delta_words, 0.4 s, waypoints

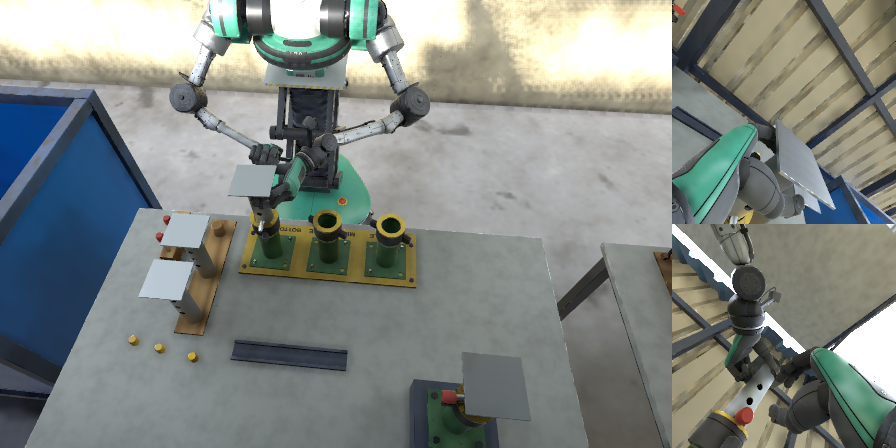R -207 846 780, -10 -8 -99, 16 -99 6, 31, tips 15 24 125, 24 70 126, 7 69 125, -10 41 66, -21 39 59. L -208 772 668, -97 10 -22, -22 0 97, 66, tips 15 -6 124, 24 -87 125, 6 -88 125, -10 -40 66, -22 -39 59. Base. Camera 1074, -1 81 58, 100 1 0

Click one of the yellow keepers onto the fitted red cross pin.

R up 1 away 9 open 5t500495499i500504499m500505500l500500500 L right 9 up 1 open 1t500500500i500499500m500500500r500500500l500500500 B500500500
